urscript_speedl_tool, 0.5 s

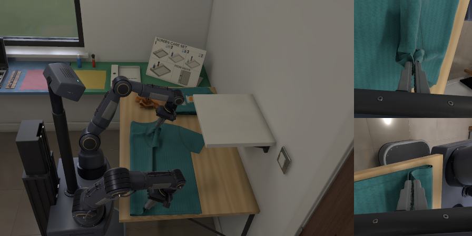R -19 1310 896, -52 85 -7, -84 -52 -11, 3. L 1 1268 1424, -43 90 -6, -89 -44 -12, 4. Base. Camera 2172, 6 64 76, 100 -9 0

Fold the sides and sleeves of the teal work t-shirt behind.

speedl(in_tool([0.001, 0.082, -0.006, 0.38, 0.00, 0.00]), a=5) # right
rq_move(244) # right
speedl(in_tool([-0.002, 0.146, -0.055, 0.31, 0.00, 0.00]), a=5) # left
rq_move(255) # left
set_base([0.000, 0.000, 0.000])
